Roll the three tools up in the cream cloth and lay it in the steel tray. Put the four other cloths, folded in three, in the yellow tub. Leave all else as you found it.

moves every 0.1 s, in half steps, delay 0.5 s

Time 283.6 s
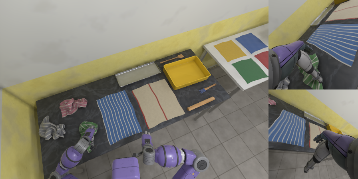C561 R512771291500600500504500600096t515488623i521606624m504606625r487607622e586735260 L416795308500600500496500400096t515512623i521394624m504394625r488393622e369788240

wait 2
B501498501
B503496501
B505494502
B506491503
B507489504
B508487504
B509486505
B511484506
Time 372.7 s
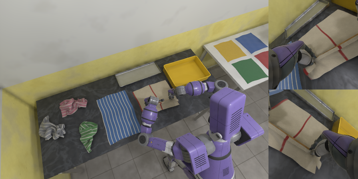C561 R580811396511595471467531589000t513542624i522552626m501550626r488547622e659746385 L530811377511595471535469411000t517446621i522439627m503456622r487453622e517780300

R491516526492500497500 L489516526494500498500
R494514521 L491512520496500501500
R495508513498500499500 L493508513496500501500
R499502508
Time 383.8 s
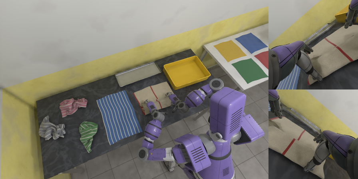C561 R577814391491596525467473591096t515488623i521606624m503606626r487607622e649738385 L532815375490596524534526410096t515509624i521397625m504397625r487396622e516787272

L500502500
hold
hold
hold
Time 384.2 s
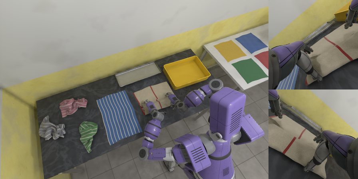C561 R577817392492597523467476591096t515488623i521606624m503606626r487607622e649739385 L532817376491597523535524409096t515509624i521397625m504397625r487396622e516787273

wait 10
R500502500 L500502500
R500508500 L500508500498498499500
R500512500 L500512500
R500512500 L500512500
R500510500 L500512500
R500510500 L500512500
R500512500 L502512501
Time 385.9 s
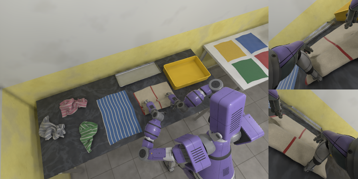C561 R577817392492597523467476591096t515488623i521606624m503606626r487607622e649740385 L532817376491597523535524409096t515509624i521397625m504397625r487396622e516788273

R500512500 L499512502
R500512500 L499512502
R500510500 L500510500
R500508500 L500508500
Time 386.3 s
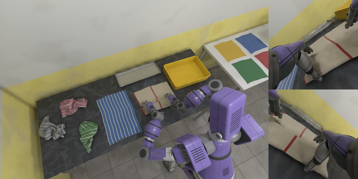C561 R577819392492597523467476591096t515488623i521606624m503606626r487607622e649741384 L531820375491597522536524410096t515509624i521397625m504397625r487396622e517789272

R500504500 L500504500
hold
hold
hold
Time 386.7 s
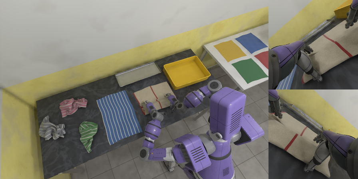C561 R577822392492597523467476591096t515488623i521606624m503606626r487607622e648743384 L531822376491597522536524410096t515509624i521397625m504397625r487396622e518789272

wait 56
Rt500502501r500499500 Lt500499500m500501500
R499500502t500512502i500494501m501494500r500494500 L499500502t500491500i500505500m500507500r500506500
R499502504t500517501i500489501m501489499r500488500 Lt500486500i500511500m500512500r500511500
R498502506i500488501m500489500r500488500 L499502504t500487500m500513500r500511500
R498502506t499511500i500488500m500488500r500488500 L499502504t500487500i500506498m500512500r500511500
R498502506497500501500t499512500i500489500m500488500r500488500 L499502504t500486500i500507499m500512500r500511500
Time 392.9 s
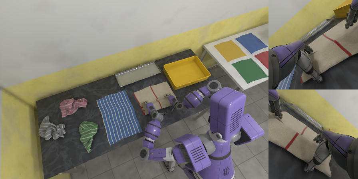C561 R577823392492597523467476591096t515488623i521606624m503606626r487607622e648743384 L531823376491597522535524410096t515509624i521397625m504397625r487396622e518790272

R499502504t500515500i500489500m500488500r500488500 L499502504t500487500i500512500m500512500r500511500
R499504504t499513500i500488500m500488500r500488500 L499502504498500499500t500488500i500513500m500512500r500512500
R498506506t498498500i500488500m500488500r500488500 L499506504t500501500i500512500m500499500r500512500
R498504506i500488500m500488500r500488500 L499508502i500512500r500512500
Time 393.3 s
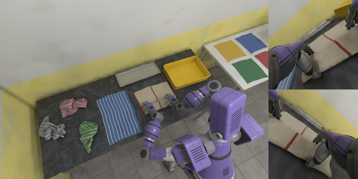C561 R577823393492597523467476591074t516504624i521593626m504595625r487594622e648744384 L531823376491597522535524410072t515496624i521408626m504410625r487408622e518790273

R499504504i500488500m500488500r500493500 L499508502t501503500i500512500r500500499
R499504504t501511499i500498499m500501499r500499500 L499508502499500497500t501490500i500502500m500505500r500502499
R499504504498500499500t501523497i500496498m500500498r500501500 L499508502t502479498i500505498m500509499r500503499
R496502505t502529495i499491497m500498498r500499500 L499508502t502473497i500509498m500510499r500503500
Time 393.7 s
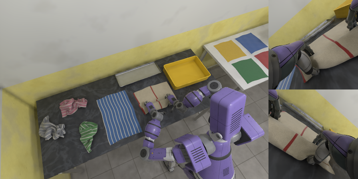C561 R576823394492597522467476591048t515518624i521580626m504580625r487579622e649744384 L531823377491597522535524409052t514487624i521420625m504420625r487420622e518790274

R496500505m500495499r500497500 Lt502476497i500512498m500508499
Rt501520496m500494499r500496500 L499506502t502478497i499513498m500507499
R499498502t501520496i500488498 L500506500498500499500
Rt501520495i500488498m500493499r501495499 L500506500t502478495i499514497m500508498
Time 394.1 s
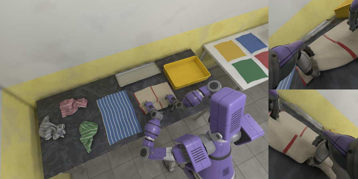C561 R576824395492597522467477591043t515515624i521572625m504573625r487572622e649744384 L531823378492597522535523409055t514492624i521424626m504419625r487423621e518790274

Ri500487498 Lt502477495
Rt501521495r500494499
Ri500487497m501493498
L500506500500500500500
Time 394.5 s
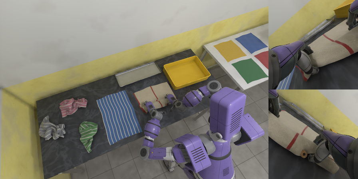C561 R575824395492597521467477592036t516522624i520573625m504573625r487573622e648744384 L531824378492597522535523409045t515484624i521425625m504423625r487422622e518790275

Rm500493498
hold
hold
hold
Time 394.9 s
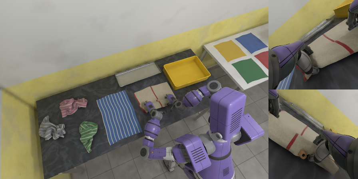C561 R575824395492597521467477591035t516522624i521572625m504572625r487571622e648744384 L531824378492597521535522409046t515485624i521425625m504423625r487422622e518790275

hold
hold
hold
hold
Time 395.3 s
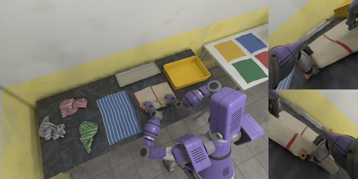C561 R575824395492597521467477591034t516522624i521571625m504572625r487571622e648744384 L531824379492597521535523409046t515485624i521425625m504423625r487422622e518790275

hold
hold
Rr501495499
hold
hold
Li500514497
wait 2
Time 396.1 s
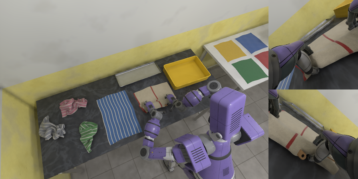C561 R575824395492597521467477591034t517522624i521571625m504571625r487571622e648744384 L531824379492597521535523409046t515485624i521425625m504423625r487422622e518790275

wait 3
Rt500521495
hold
L501504498
Ri500488497
hold
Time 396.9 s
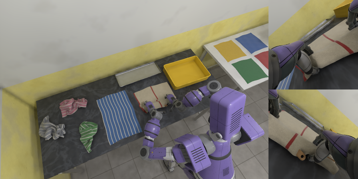C561 R575824395492597521467477591034t517522624i521571625m504571625r487570622e648744384 L531824379492597521535523409046t515485624i521425625m504423625r487422622e518790275

hold
hold
hold
hold
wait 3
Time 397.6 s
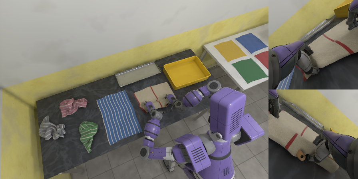C561 R575824395492597521467477591033t517522624i521570625m504571625r487570622e648744384 L531824379492597521535523409046t515485624i521425625m504423625r487422622e518790275

hold
hold
hold
hold
hold
hold
hold
hold
hold
Rm501494499
hold
Rt500522494
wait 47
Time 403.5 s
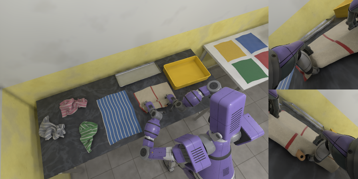C561 R575824395492597521467477591033t516522624i521570625m505570625r488570622e648744384 L531824379492597521535523409046t516485624i521425625m504423625r487422622e518790275

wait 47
R500496500496500499500 L500500500496500499500
R499494502491500497500 L500498500491500497500
R499490504487500495500 L499494502487500493500
R499488504483500494500 L499490502486500493500
R499486504481500493500 L499488504483500494500
R499488504479500493500 L499486504481500493500
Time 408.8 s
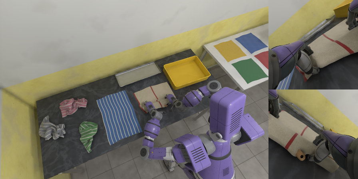C561 R575824395492598520467478592033t516522624i521570625m505570625r488570622e649744384 L531824378492598520535522409045t516485624i521425625m504423625r487422622e518790275

R499488504479500493500i499488497 L501486504482498491500
R498486506479500493500m500494498 L499486504480498491500
R498488506479500493500 L499488504479500493500
R499490504479500493500 L499488504479500493500
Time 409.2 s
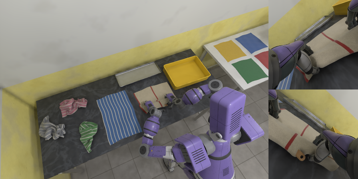C561 R575822396497600509466490593033t516523624i521570625m505570625r488570622e650740385 L530822378497600509535510407046t516485624i521425625m504423625r487423622e517788280

R499490504479500493500 L499490504481500493500
R499490504479500493500 L498490506481500493500
R499490504479500493500 L498492506479500493500
R498492506479500493500 L499492504480500491500
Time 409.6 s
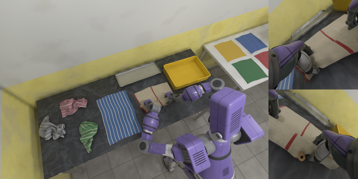C561 R575820396502600494465506594032t516523624i521570625m504570625r487570622e650737385 L531820379503600494536494407046t516485624i521425625m504423625r487423622e517786288

R498494506481500493500 L499492504482500491500
R499494504479500493500 L498492506481500493500r501503499
R499494504479500493500 L498494506481500493500r501503499
R498492506480500491500 L499494504481500493500
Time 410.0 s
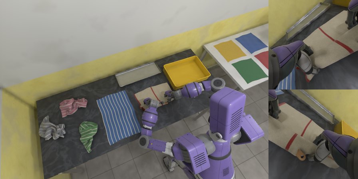C561 R575818396507598479466522591031t516524624i521570625m504570625r487570622e650736385 L530818379508597479535478409046t516485624i521425625m504424625r487423622e518783296

R498494506480500491500 L499494504481500493500
R498496506479502493500 L496496505481500493500r500502500
R500498506479502493500 L498496506482500491500m500507499
R497496508481500493500m500495499r500496499 L499498504482500491500t501486497i500510499m500506500r500502500
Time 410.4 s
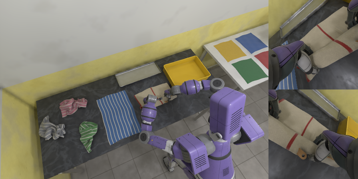C561 R575817397512593465467537587029t515526623i521570625m504569624r488570622e648737384 L530817379514593465533462414045t516484624i521425625m504424625r488425621e519780303

R498496506483500494500 L499498504483500494500t501491498i500507499m500506500
R497498503485500495500 L499498504485500495500r500502500
R499498504489500496500i500487498 L499500504489500496500t501491498i499508498m500505499
R499498502491500497500t501516496 L499500502492500497500t500493498i500506499
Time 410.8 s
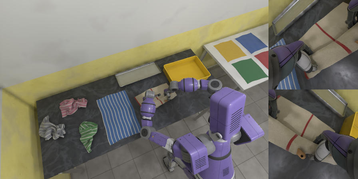C561 R575816397518586451470552580026t515528623i521570625m504569624r488568622e644740383 L530815380519586452531448420018t516466621i521437623m504430623r488426621e521777311

R500498500i500487497m500495499 Lt500496500i500504500m500503500
Rt501517496i500486497 Lt500499500i500503500
Rm500494498 Lt500501500i500502500
Rt501517495 Lt499501500i500501500m500502500
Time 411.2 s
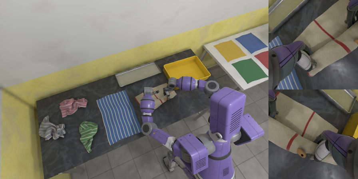C561 R574815398521579442473562574026t516529623i521570625m504568625r487567622e640742382 L530815380523579443528439426012t516464622i521439623m504435624r488428621e524774317

Lt499502501r500499500
Lt499502501i500499500m500500501
Lt500502501
Rt501517495
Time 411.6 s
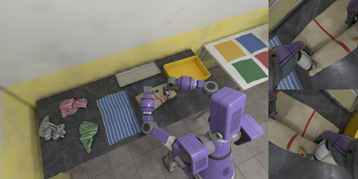C561 R574815398521577440473563572026t516529623i521570626m504568625r487567622e639743381 L530815380523578442528437427013t516466623i521440624m504437624r488429621e524774317

Lt500502501i500500501
L500500500498500499500t500504501i500494501m500496500r500505501
hold
Lt500502500
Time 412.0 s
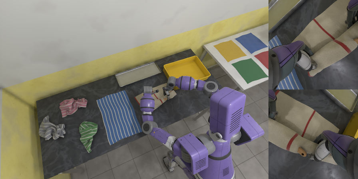C561 R574815398521577440473563573025t516529623i521570626m504568625r487567622e639743381 L530815380523578442528437427016t515469624i521440624m504437625r488428621e524774317

hold
hold
hold
hold
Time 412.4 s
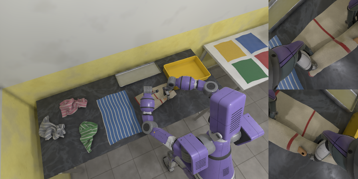C561 R574815398521577440473563573025t516529623i521570626m504568625r487567622e639743381 L530815380523577441528437428023t515472625i521435625m504434625r488431622e524774318

hold
hold
hold
hold
hold
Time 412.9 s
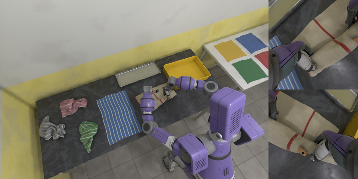C561 R574815398521577440473563573025t516529623i521570626m504568625r487567622e639743381 L530815380523577441528437428025t515473625i521433625m504433625r488432622e524774318

hold
hold
hold
hold
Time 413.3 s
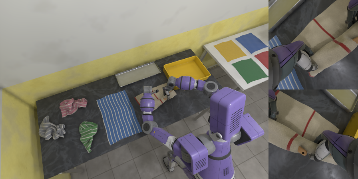C561 R574815398521577440473563573025t516529623i521570626m504568625r487567622e639743381 L530815380523577441528437428025t515473625i521433625m504433625r488432622e524774318

hold
hold
hold
hold
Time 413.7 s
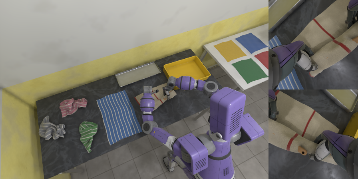C561 R574815398521577440473563573025t516529623i521570626m504568625r487567622e639743381 L530815380523577441528437428025t515473625i521433625m504433625r488432622e524774318

hold
hold
hold
hold
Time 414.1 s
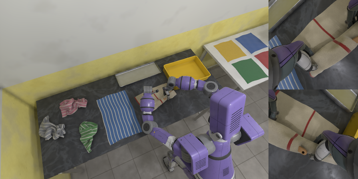C561 R574815398521577440473563573025t516529623i521570626m504568625r487567622e639743381 L530815380523577441528437428025t515473625i521433625m504433625r488432622e524774318

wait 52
L500496500504500501500t500504500i500496500m500497500r500496500
L499494502508498503500t500510500i500490500m500491500r500491499
L497490501511498506500t500515500i500486500m500486500r500489500
L497486501513498507500t500517500i500484500m500483500r500487500
L498486499514496507500t500517500i500483500m500483500r500484500e483502477
L498486499517496506500t500518500i500483500m500483500r500482500
L498486499517496506500t500517499i500483499m500483500r500481500
L501488498516496508500t500512499r500487499
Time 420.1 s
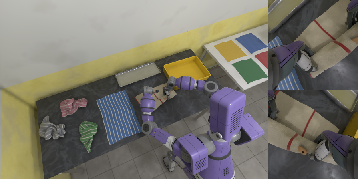C561 R574815398521577440473563573025t516529623i521570626m504568625r487567622e639743381 L530814381522581445530441425043t515482625i521424626m504424626r488424622e523774316

L501492496516496508500r500493499
L501494496516496508500
L499496496516496508500
L501496496516496508500
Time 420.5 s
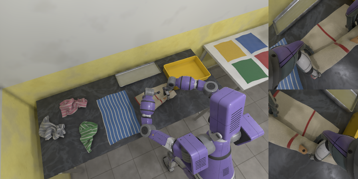C561 R574815398521577440473563573025t516529623i521570626m504568625r487567622e639743381 L529811381519588456535452419089t515505625i521401626m504401626r488402622e520775311

L502496494516496508500
L502496494516496508500
L503496492516496508500
L501496492514496509500
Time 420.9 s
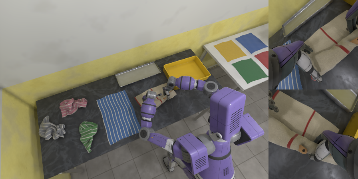C561 R574815398521577440473563573025t516529623i521570626m504568625r487567622e639743381 L529810381514594468540465415096t515510624i521396625m504396626r488395621e518777305

L503498491514496509500
L503498491516496508500
L504498489518496509500
L504498489516496510500
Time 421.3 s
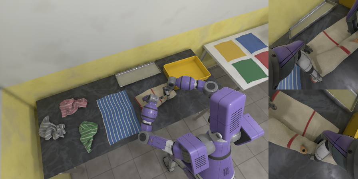C561 R574815398521577440473563573025t516529623i521570626m504568625r487567622e639743381 L529809380510597480544478413096t515511623i521396625m504396626r488395621e516779299

L507500487516496508500
L505500487514496507500
L502500488514496507500
L504500489513496507500
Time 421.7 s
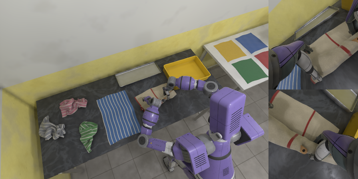C561 R574815398521577440473563573025t516529623i521570626m504568625r487567622e639743381 L530808379504600492548491413096t515511623i521396625m504396626r488395621e515781293

L505500491509498505500
L502500494505498504500
L501500496
L501500498502500501500
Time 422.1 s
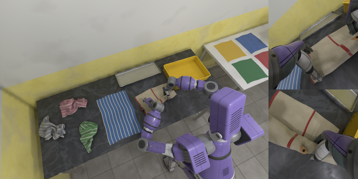C561 R574815398521577440473563573025t516529623i521570626m504568625r487567622e639743381 L530808377498600503550504414096t515511623i521396625m504396626r488395621e515783287

hold
hold
hold
hold
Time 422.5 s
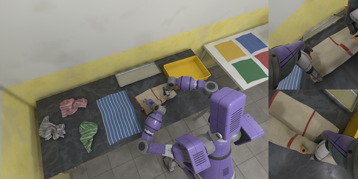C561 R574815398521577440473563573025t516529623i521570626m504568625r487567622e639743381 L531808375495600508552510415096t515511623i521396625m504396626r488395621e515784285

R499500502
R499502504498500499500
R498504506496502499500
R497506508494502498500
R497508509494504498500
R497512509495504496500
R497514509497504497500
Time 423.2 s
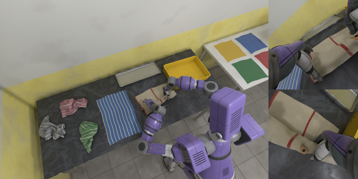C561 R574815398521577440473563572025t516529623i521570626m504568625r487567622e638743381 L531808375495599509551510415096t515511623i521396625m504396626r488395621e515784284

R497514509500504500500
R497514509502504501500
R497514509503504499500t503516496
R497510508503504499500t503515496
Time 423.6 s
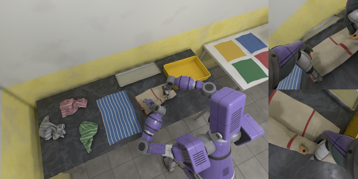C561 R574817400521574437476567570025t515529623i522570626m504568625r487567622e634746379 L531808375495599509551510415096t515511623i521396625m504396626r488395621e515784284

R499506504
R501504503t504514497i499488497m500495499r500497499
R501502503503502499500
Ri499489497
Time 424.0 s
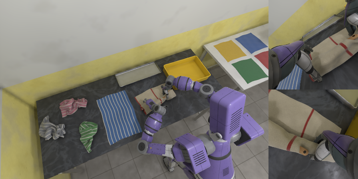C561 R573820402520574436478567570024t513529623i522569626m504568625r487568622e631749377 L531808375495599509551510415096t515511623i521396625m504396626r488395621e515784284

hold
Rt504513497
Rt504512497r500497499
R500500500500500500500i499491498r500498499
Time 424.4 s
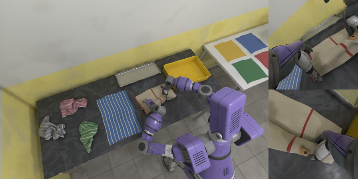C561 R573821402519574436479567571024t512529623i522569625m504568625r487568622e631749377 L531808375495599509551510415096t515511623i521396625m504396626r488395621e515784284

R497494503504500501500t503504499i499497499m500501499r500503500 L501498498502500501500
R496488505508498503500t503490501i499509500m500512500r500512501 L502498494503500503500
R495480507513498505500t502479502i499516500m500517500r500517500 L503498491505500504500
R495474507517498506500t501478501i500516500m500516500 L503500491506500502500
R496468505520496505500t500487500i500511499m500509500r500508499 L503500491506502502500
